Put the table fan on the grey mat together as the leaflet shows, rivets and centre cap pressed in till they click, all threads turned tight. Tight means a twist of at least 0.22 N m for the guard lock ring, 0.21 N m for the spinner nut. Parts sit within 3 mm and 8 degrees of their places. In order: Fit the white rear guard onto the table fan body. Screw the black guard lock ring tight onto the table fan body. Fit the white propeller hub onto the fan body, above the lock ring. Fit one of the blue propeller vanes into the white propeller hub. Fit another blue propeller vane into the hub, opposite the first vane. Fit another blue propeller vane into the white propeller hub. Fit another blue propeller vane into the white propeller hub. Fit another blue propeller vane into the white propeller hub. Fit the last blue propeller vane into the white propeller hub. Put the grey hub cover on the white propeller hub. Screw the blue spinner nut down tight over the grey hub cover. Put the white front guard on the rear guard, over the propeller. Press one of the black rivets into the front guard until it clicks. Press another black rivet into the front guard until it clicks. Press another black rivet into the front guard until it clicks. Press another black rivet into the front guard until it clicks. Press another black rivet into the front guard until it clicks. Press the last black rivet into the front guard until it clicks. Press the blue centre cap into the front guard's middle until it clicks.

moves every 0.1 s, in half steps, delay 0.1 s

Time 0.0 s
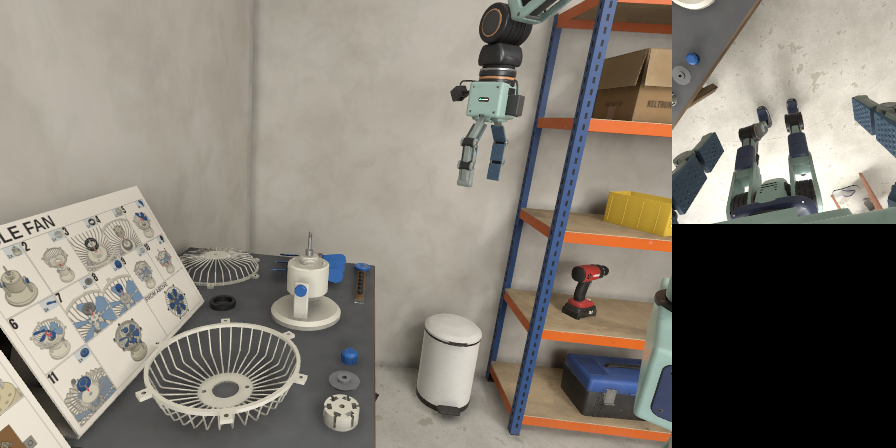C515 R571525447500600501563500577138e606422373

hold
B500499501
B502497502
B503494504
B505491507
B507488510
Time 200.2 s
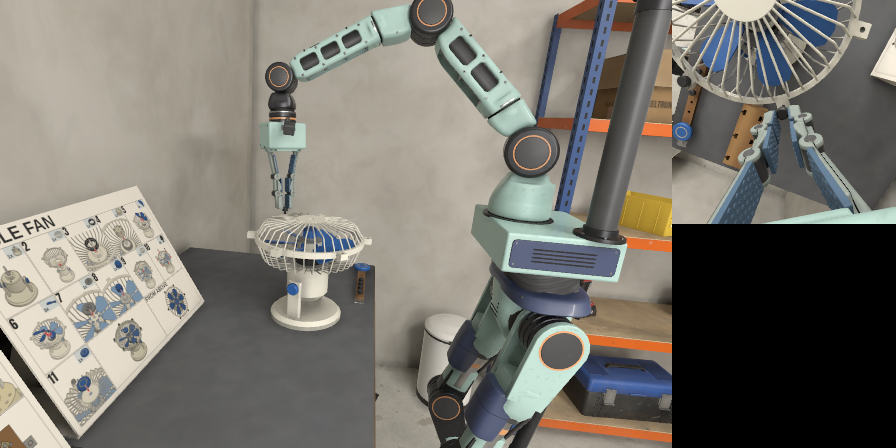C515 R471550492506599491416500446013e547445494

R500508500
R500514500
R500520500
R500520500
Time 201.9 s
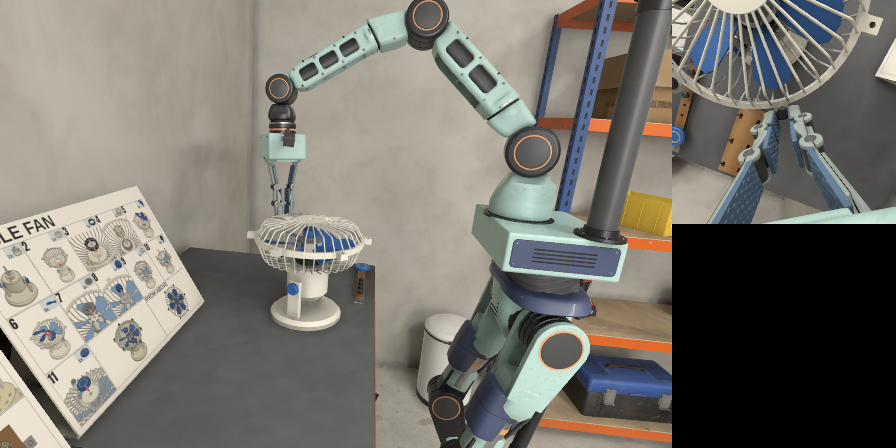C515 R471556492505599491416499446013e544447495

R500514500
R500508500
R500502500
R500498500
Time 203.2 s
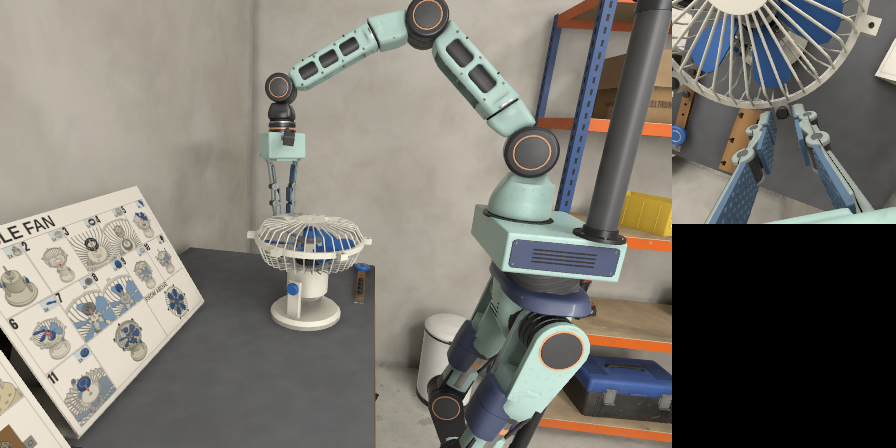C515 R471556492506599491416500446022e545447495

R509476510
R523478523
R546492537500504498500
R571510550500508500500e543468510
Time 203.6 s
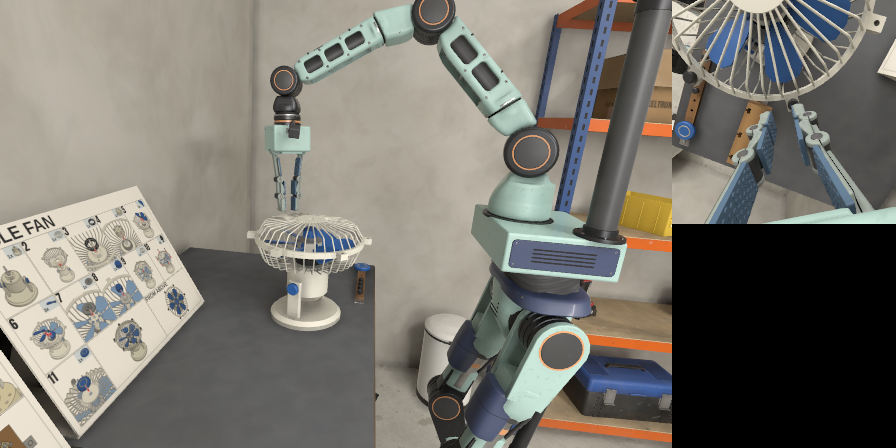C515 R475551496506599491416500446022e548444496

R589532553500508500500
R595550545500508500500
R594566535500510500500
R592574525500510498500
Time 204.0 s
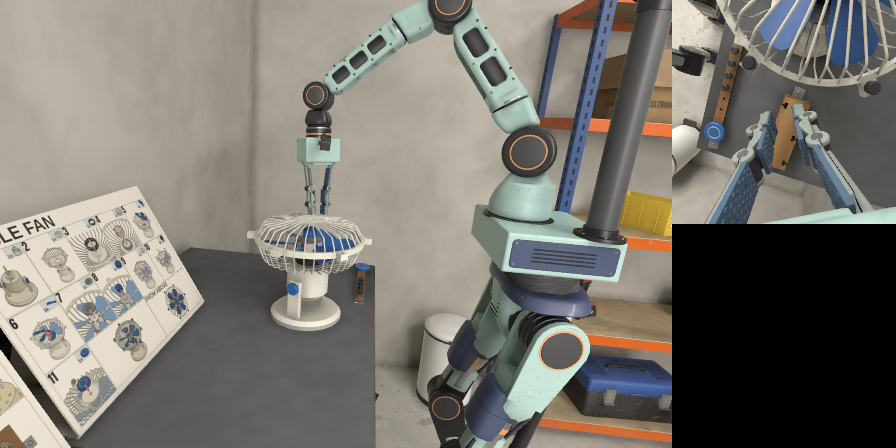C515 R494560506504599491412500452022e558438498

R591578521500510498500
R589580519500510500500
R581580517500510500500
R567576514
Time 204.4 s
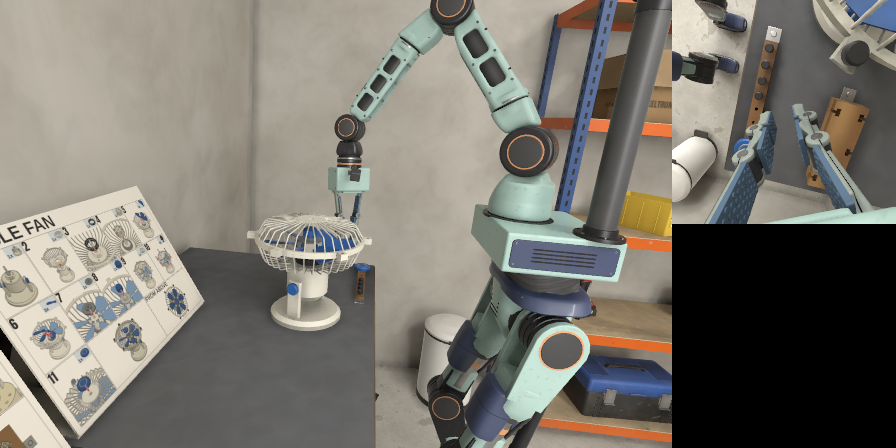C515 R514578510504599490409499459022e561437503

R547566507502504500500
R520544503502502500500
R506526498
R500510500
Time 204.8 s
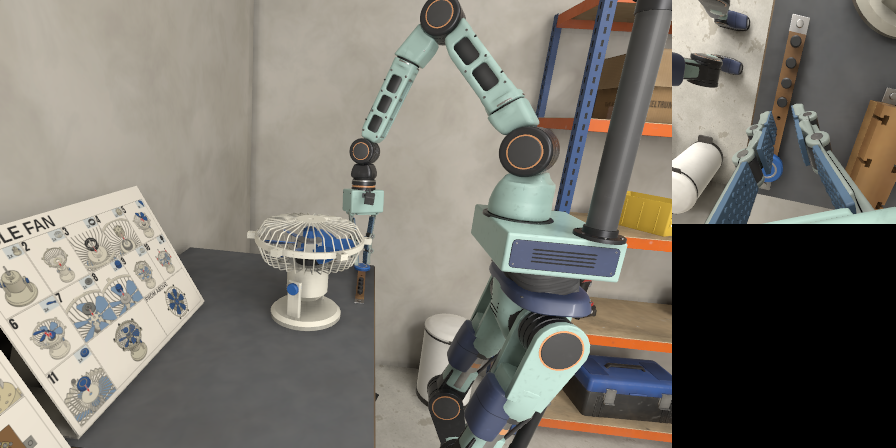C515 R522590512504599490408500461022e557442508

hold
hold
R500500500
R500506498
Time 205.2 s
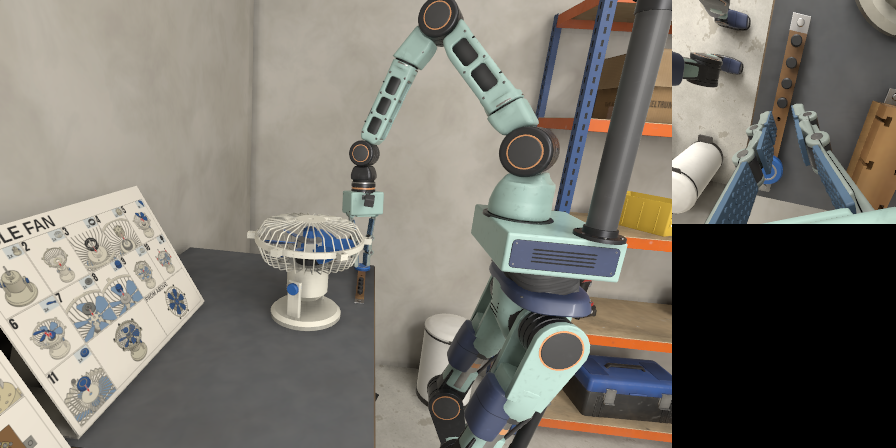C515 R522591512504599491408500461022e556443509

R502518498
R502528498
R502536496
R500534496
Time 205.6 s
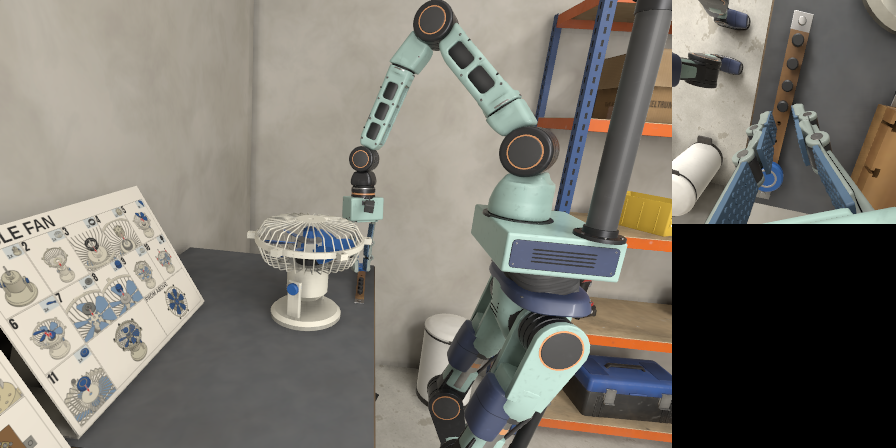C515 R522596512504599491408500461022e554445510

R500526496
R502514498
R502506500
hold
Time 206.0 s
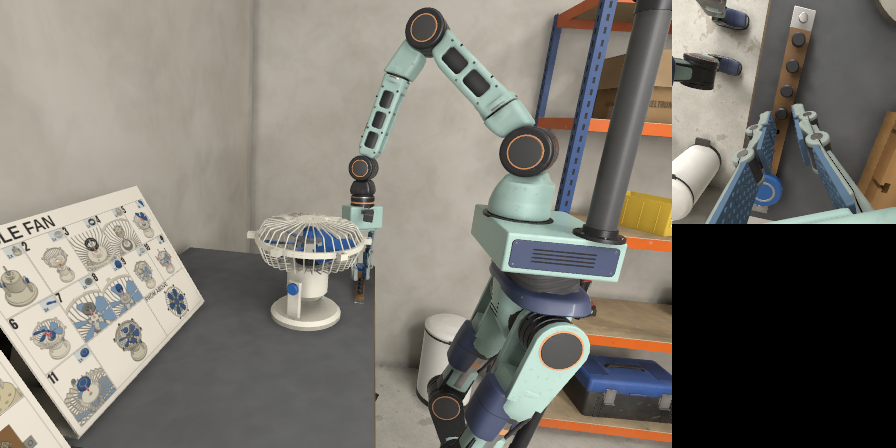C515 R522601511504599491408500461022e550449511

R500500500
R500500500500500500478
hold
hold
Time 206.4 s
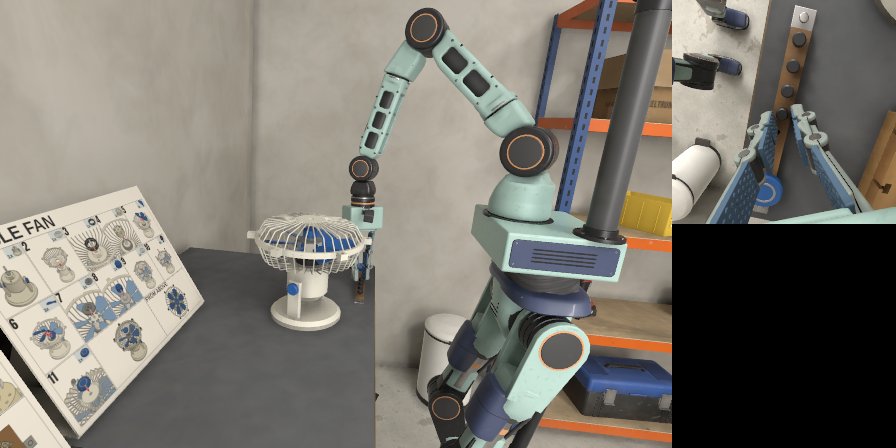C515 R522601511504599491408500461015e550449511

hold
hold
hold
R500486500
R500472500500502500500
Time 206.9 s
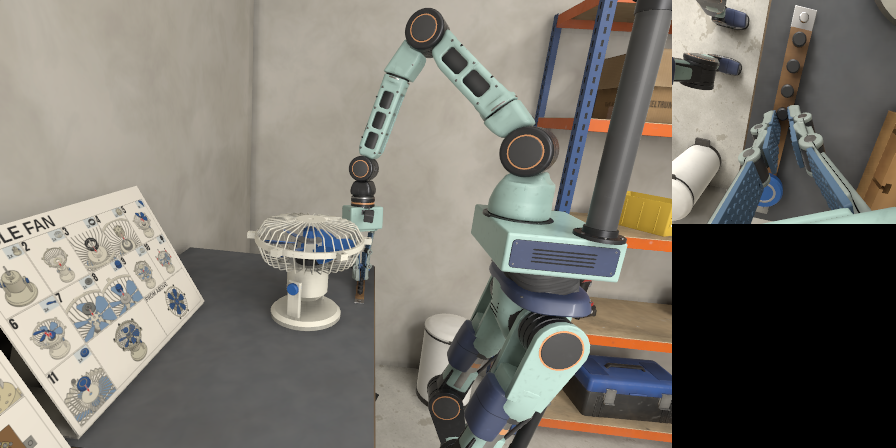C515 R522601511504599491408500461013e550449511

R500456496500506500500
R501446490500516500500e532460470
R503434478500540498500e539450454
R504426464500564498500e549446443
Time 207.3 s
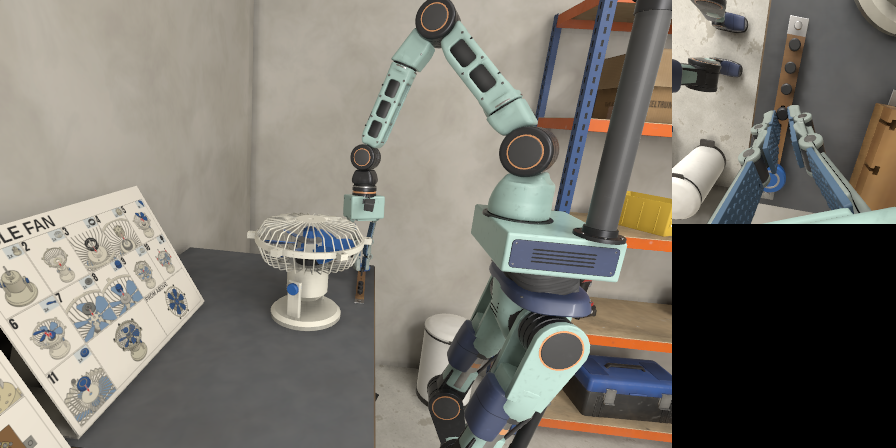C515 R522592510503600491406500467013e556442507

R505422454500580500500e556444433
R507426448500586500500e560448426
R507428444500590498500
R506432440498588498500
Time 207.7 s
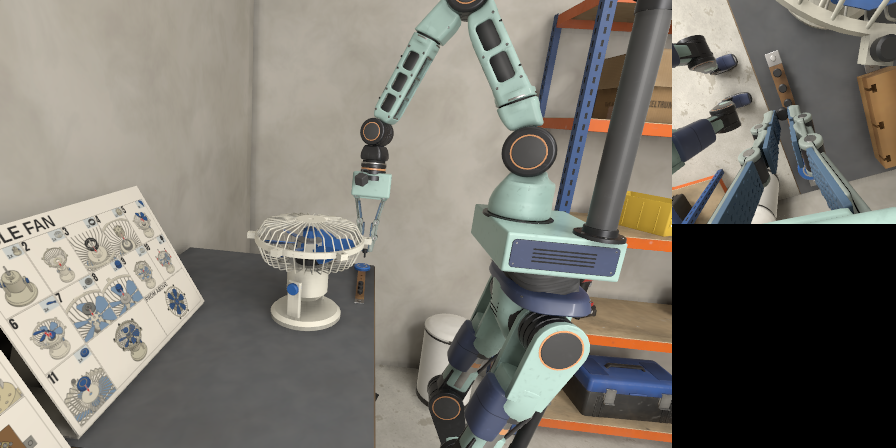C515 R524575500497600491403499524013e568430492

R506436436498588498500
R504438436500588498500
R502444434500584498500
R498452434500580500500
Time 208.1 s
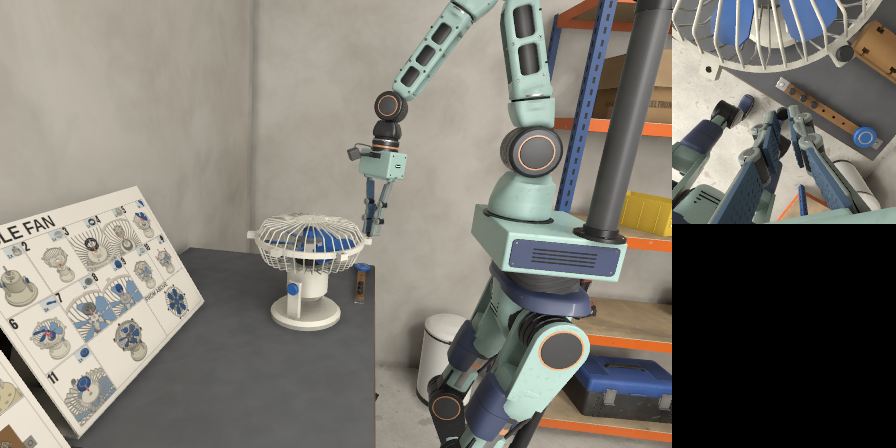C515 R525560486491599494439499579013e585423479

R494462432500572500500
R492472434500558500500
R491484446498536500500
R492492460498518500500
